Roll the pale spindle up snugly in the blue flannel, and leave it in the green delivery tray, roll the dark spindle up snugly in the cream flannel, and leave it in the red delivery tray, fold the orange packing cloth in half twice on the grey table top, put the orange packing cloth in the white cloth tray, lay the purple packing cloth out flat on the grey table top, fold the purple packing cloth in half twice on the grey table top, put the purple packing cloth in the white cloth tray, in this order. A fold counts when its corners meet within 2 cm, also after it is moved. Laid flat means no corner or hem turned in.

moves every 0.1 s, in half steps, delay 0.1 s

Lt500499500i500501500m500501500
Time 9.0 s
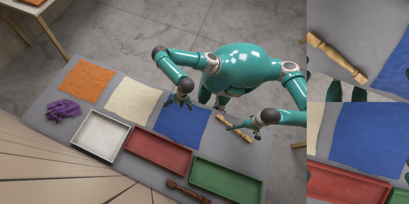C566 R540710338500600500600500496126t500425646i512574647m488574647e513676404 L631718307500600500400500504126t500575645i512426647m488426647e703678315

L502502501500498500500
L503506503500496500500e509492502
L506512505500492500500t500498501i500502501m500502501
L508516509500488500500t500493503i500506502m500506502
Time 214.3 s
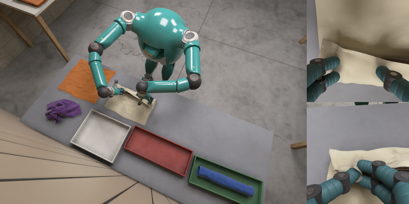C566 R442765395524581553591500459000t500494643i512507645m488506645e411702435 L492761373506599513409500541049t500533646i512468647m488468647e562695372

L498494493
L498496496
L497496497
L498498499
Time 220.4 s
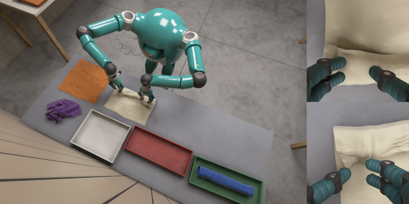C566 R438758393498600496591500459017t500484644i512517646m488518646e394687453 L493758373496600491409500541030t500523645i512477646m488476646e569690372

R506504518482500509500t500497502i500500501m500500501 L505498504488500506500t500496500i500504500m500504500
R506504515484500507500t500501500i500499500m500499500 L506500505488500506500t500496500i500504500m500504500
R504504514485500506500t500506498i500496499m500496499 L505498504488500506500t500497500i500504500m500504500
R503504513488500506500t500500501i500500501m500500501 L503498503492500504500t500497500i500504500m500504500
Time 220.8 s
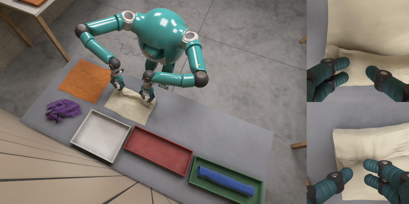C566 R440759397492598483592500460014t500485645i512515646m488516646e392687457 L494758374492598481409500541021t500519645i512482646m488481646e571689372

R504502508492500504500t500503499i500497499m500498499e499492504 L502500501493500502500t500499500i500501500m500501500
R502502504496500502500t500498501i500501501m500501501 Lt500493498i500505499m500505499
Rt500497501m500500501 Lt500499500i500501500m500502500
Lt500497499i500503499m500503499
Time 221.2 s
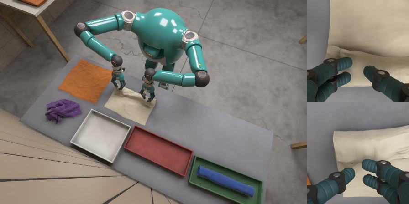C566 R440759398489597476592500460009t500488644i512513646m488514646e391686458 L494758374490597476409500541014t500515645i512485646m488484646e572689372

Rt500498501 Lt500502502i500499501m500500501
Lt500498500i500502500m500502500
R502502501 L502502501t500502501i500499501m500500501
R502506501 L500506503
R500510503500502500500 L500510503
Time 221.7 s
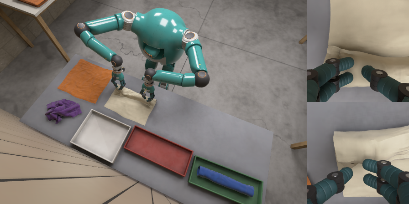C566 R440759398489597477591500460013t500484645i512514646m488515647e391686458 L494758374490597476409500541010t500514645i512487646m488486646e572689372

R500512503 L499510502502500501500
R502512501 L500510500
R503510500 L501512498
R500510500 L502512501
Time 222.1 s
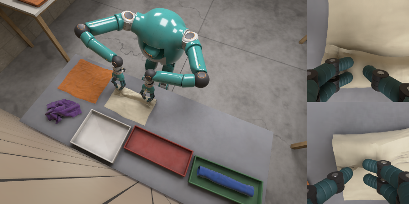C566 R441762399489597477591500459013t500484646i512514646m488515647e391687458 L494760374489597476409500541012t500515645i512486647m488486647e572690372

R500510500 L500512500
R500508500 L500508500
L500504500
hold
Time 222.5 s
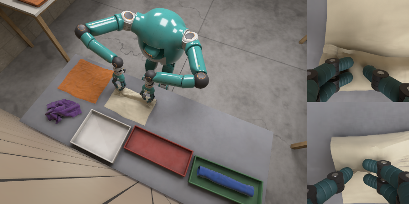C566 R441764399489597477591500459013t500484646i512514646m488515647e391688457 L494762374489597477409500541012t500515645i512486647m488486647e572692372

hold
R500502500
R498504499 L500502500
R498504499 L500504497
R500504497 L500506497
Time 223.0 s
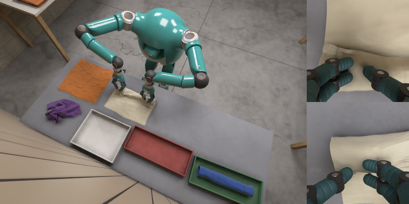C566 R440764399489597477591500459013t500484646i512514646m488515647e391688457 L494763374489597477409500541012t500515645i512486647m488486647e572692372

R501506498
R500506500 L500504500
R498504499 L500506500m500499500
R498506499
hold
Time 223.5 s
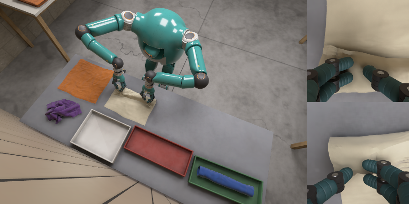C566 R441765398489597476591500459013t500484646i512514646m488515647e391689457 L494763374489597476409500541012t500515645i512486647m488486646e572693372

R497504500
Ri500502501
hold
Ri500502502
Lm500498501
hold
L498504499
R495504496i500503502 L497504495m500498502
R493504492 L496504492
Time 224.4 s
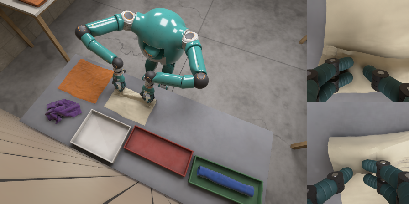C566 R441765398490597476591500459012t500484646i512513646m488515647e391689457 L494763374489597476409500541012t500515645i512486647m488486646e572693372

R495504491 L495504491
R495502491 L495502491
R495502491i500504501 L495502491
R495502491 L496504489m500497501
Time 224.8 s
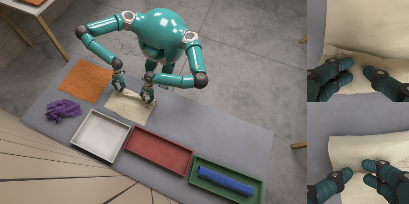C566 R440765397490597477591500459012t500484646i512514647m488515647e391689457 L494763372490597477409500541012t500515645i512486647m488486647e571693372

R495504491 L496504492
R496502492 L496502492
R496502492i500503501 L496502492
R495502491 L495504491m500497501
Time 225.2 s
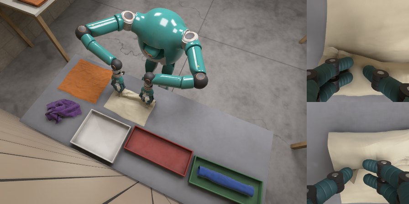C566 R439765395489597477591500459013t500484646i512515647m488515647e391689456 L493763371490597477409500541012t500515645i512486647m488486647e571693372

R495504491 L495504491
R496504492 L496504492
R496504492 L496504492
R496504492 L496504492
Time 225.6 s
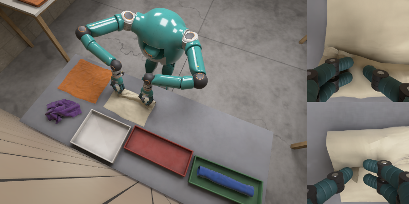C566 R438765394489597477591500459013t500484646i512515647m488515647e392690456 L492763369490597477409500541013t500515645i512486647m488485647e571693372

R495506491 L496506492
R495506491 L496506492
R496506492 L495506491
R496506492 L495506491
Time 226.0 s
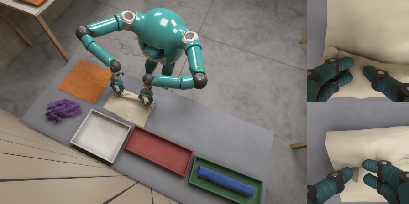C566 R438765392489597477591500459013t500484646i512515646m488515647e392690455 L492763368490597477409500541012t500515645i512486647m488486646e570693372

R496506492i500503502 L496506492
R496508492 L496508492
R495508493 L496508492
R495508493 L496508492m500497502
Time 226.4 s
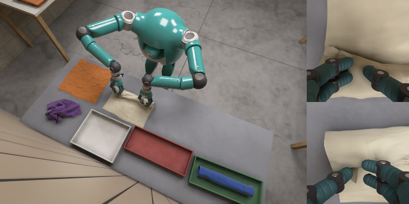C566 R437765391490597476591500459012t500484646i512513646m488515647e392690455 L491763366490597477409500541012t500515645i512486647m488486646e570693372

R493508492i500505503 L498508493
R495508493 L498510493
R495510493i500506503 L498510493
L496510492m500496503
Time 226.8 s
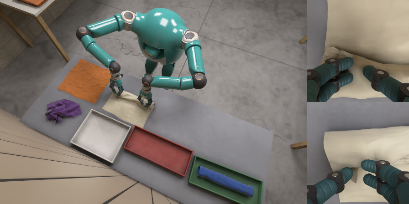C566 R437765390490597476591500459012t500484646i512512646m488515647e392690454 L490763365490597477409500541012t500515645i512486647m488487646e569694372

R495510493i500507503 Lm500495503
R495512493i500508503 L498512493
L498512493
R495512496i500509504 Lm500494503
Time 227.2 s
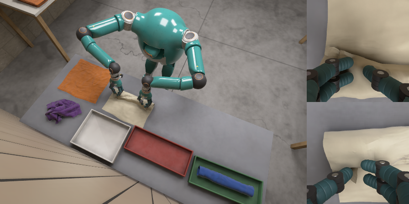C566 R436765389490597476591500459012t500484646i512512646m488515647e392691454 L490763365490597477409500541012t500515645i512486647m488487646e569694372

L497512495
R497512495i500510504 Lm500493503
hold
Ri500511504
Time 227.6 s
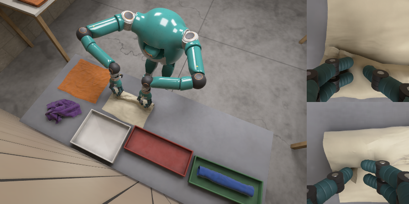C566 R436765389490597476591500459012t500484646i512512646m488515647e393691454 L490763364490597477409500541012t500515645i512486647m488487646e569694372

R497512497 Lm500493503
Ri500512505
R495510493 L499510492
R493506489i500513505 L497506487499500502500m500493503
R491500485499500502500 L495502483
R493498487 L495498483m500493503
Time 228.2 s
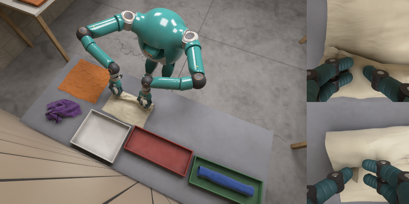C566 R435765388490597477591500459013t500484646i512515647m488515647e393691454 L489763363489597476409500541013t500515645i512486647m488485647e569694372

R497496495i500509502 L499496494
R504496508 L505496509
R507494516i500502500 L507494516m500499500
R508488519i500494498 L507488516m500503499
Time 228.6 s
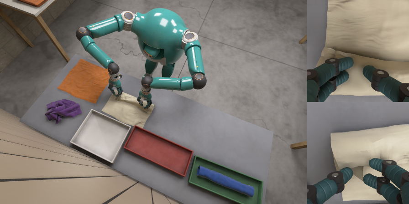C566 R435764388489596476591500459018t500484646i512524650m488515647e392690454 L490762363489597476409500541016t500515645i512486647m488480649e569693372

R506486515i500491497 L506486512m500505498
R504488511i500492497 L504488508m500505498
R503492505 L503492505
hold
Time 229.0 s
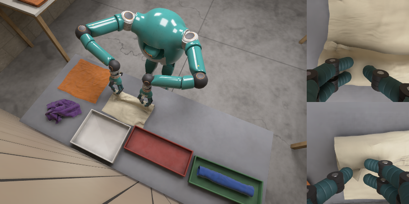C566 R437761391489596476591500459014t500484646i512516647m488515647e392688456 L491760365489596476409500541013t500515645i512486647m488484647e571692372

R500500500i500499500 L500500500
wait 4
R500502500
hold
hold
hold
R500502497 L498502499
R498502493 L497502495
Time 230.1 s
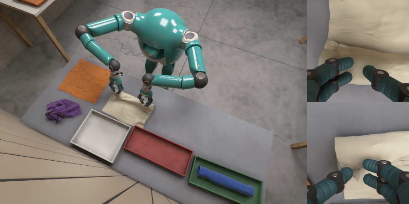C566 R437761391489596476591500459013t500484646i512515647m488515647e392688456 L491759366489596476409500541013t500515645i512486647m488485647e571692372

R496502489 L495502491
R497502487501498498500 L493504489
R496504489 L495506491
R496508492 L496508492
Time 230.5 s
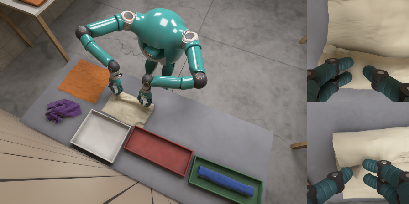C566 R436761388490597476592500460013t500484646i512515647m488515647e392689455 L490760364489596476409500541013t500515645i512486647m488485647e570692372

R498510496 L498510496
R500512500 L500510500
R500510500 L500510500
R500508500 L500508500
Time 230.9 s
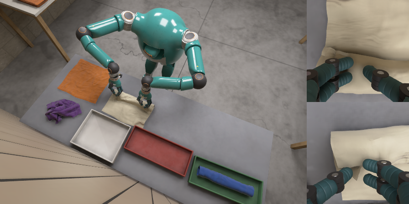C566 R436763388490597476592500460013t500484646i512515647m488515647e392690454 L489762363489596476409500541013t500515645i512486647m488485647e569693372

hold
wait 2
L500502500
R500502500 L500504500
R500504497 L500504500
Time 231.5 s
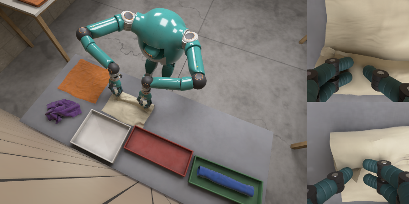C566 R435764387490597476592500460013t500484646i512515647m488515647e392691454 L489763363489596476409500541013t500515645i512486647m488485647e569694372

R500506497 L498504499
R500506500 L498504499
R500506500 L498506499
hold
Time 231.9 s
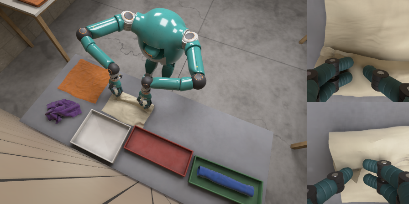C566 R435765387490597476592500460013t500484646i512515647m488515647e393691454 L489763363489596476409500541013t500515645i512486647m488485647e569694372

R498506499
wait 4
R500506503 L500504503
R501506506i500501501 L502504507
R502506510 L504506508
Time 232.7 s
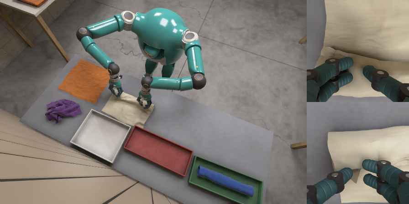C566 R436765387490597476592499460013t500484646i512514646m488515647e393691454 L489763363489596476409500541012t500515645i512486647m488486646e569694372

R503506513 L504506511501500498500m500499501
R503508513 L506506512
R503508513i500502502 L506506512
R503508513i500503502 L505506509
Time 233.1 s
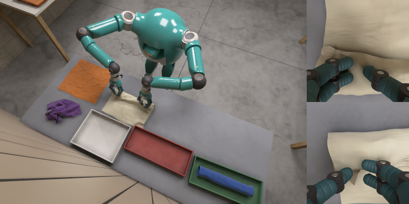C566 R436765388490597476591499460012t500484646i512513646m488515647e392691455 L490763364490597476409500541012t500515645i512486647m488487646e569694372

R503508513 L505508509m500497502
R503508513i500504502 L506508512
R503508513i500505502 L506508512m500496502
R504510511 L506508512m500495502
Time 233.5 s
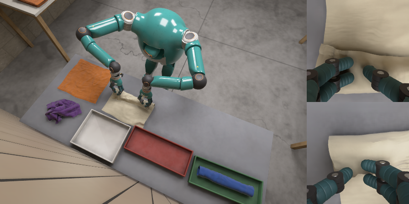C566 R437765391490597476591499460012t500484646i512512646m488515647e392691455 L491763366490596476409500541011t500515645i512486647m488488646e570694372

R506510512i500506503 L507508511
R504508514 L507508511m500494502
R504508514i500507503 L506508512
R504510514 L506508512m500494503
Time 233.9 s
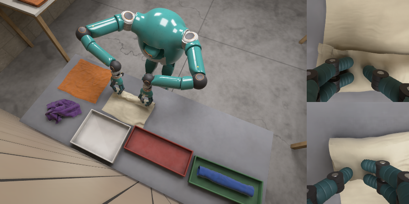C566 R438765392490596476592499460012t500484646i512512646m488515647e391691456 L492763368490596476409500541012t500515645i512486647m488487646e570694372

R504510511i500507503 L507508511m500494503
R504508511 L507510511m500494503
R504508511i500507503 L507508511
R502508510i500507503 L507508508m500494503
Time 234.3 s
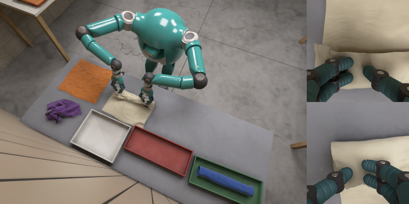C566 R439765395490597476592499460012t500484646i512513646m488515647e391691457 L492763370490597476409500541012t500515645i512486647m488487646e571694372

Ri500507502 Lm500494503
Lm500494503
Li500499500
hold
R498506499 L501506498m500493502
R498502496 L500504497
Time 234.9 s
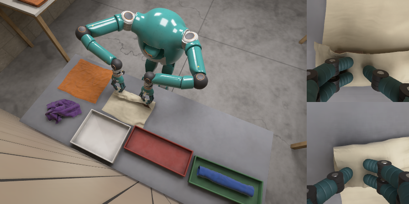C566 R439765396490597476592499460013t500484646i512515647m488515647e391691457 L493763372490597476409500541012t500515645i512486647m488486647e571694372

R498500493i500505502 L498502493
R498500493 L498502490m500494502
R496502492 L498502490
R498502490i500502501 L498502493
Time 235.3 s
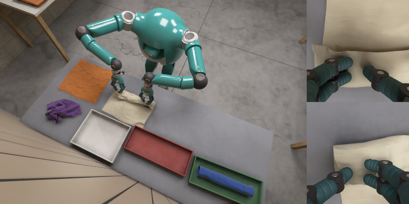C566 R439765395490597476592500460014t500484646i512517648m488515647e391691457 L493763371490597476409500541014t500515645i512485647m488484647e571694372

R498500490i500501500 L496502492m500497501
R496500489i500499500 L496502492
R495502491i500498499 L496502492
R496502492 L495502491m500499501
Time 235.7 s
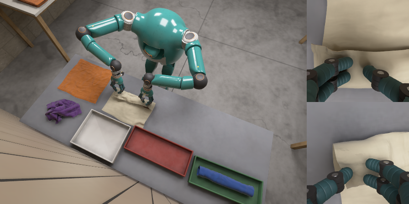C566 R438765393490597476592500460015t500484646i512519648m488515647e391691456 L492763369490597476409500540014t500515645i512485647m488482648e571694372

R496504492i500497499 L496502489m500500501
R496504489 L498502490m500501500
R496504489 L496502492
R495504491i500498500 L496500492m500501499
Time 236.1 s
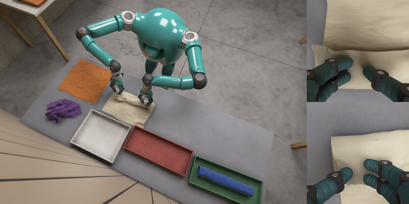C566 R437765392490597476592500460014t500484646i512516647m488515647e391691455 L491763367490597476409500541014t500515645i512485647m488483648e570694372

R496502492i500499500 L496500492
R496502492 L495502491
R495502491 L496502492m500501500
R495502491 L496502492
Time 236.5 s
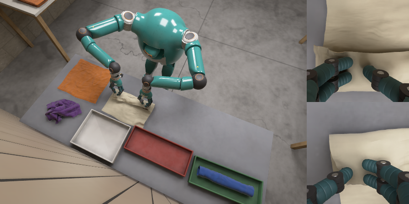C566 R437765390490597476592500460013t500484646i512514646m488515647e392692455 L491763366490597476409500541013t500515645i512485647m488485647e570694372

L496502492m500501500
R498502496
Ri500501500
hold
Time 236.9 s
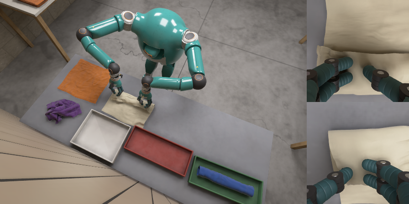C566 R436765388490597476592500460013t500484646i512514646m488515647e392692454 L490763364490597476409500541013t500515645i512485647m488486647e569695372

hold
R500500500
hold
R497498497 L498500496
R497496495i500501501 L497500495
R498496493 L495500493
R498498493 L496500492
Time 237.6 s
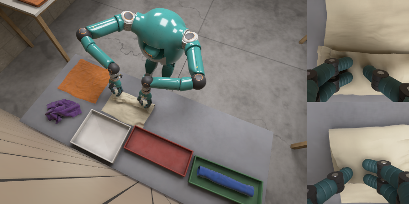C566 R435765388490597476592500460013t500484646i512514646m488515647e392692454 L490763364490597476409500541013t500515645i512485647m488486647e569695372

R496500492500502500500 L496500489499502502500
R495502491 L495504491
R496506492 L496506492500500500500
R498508493 L497510495
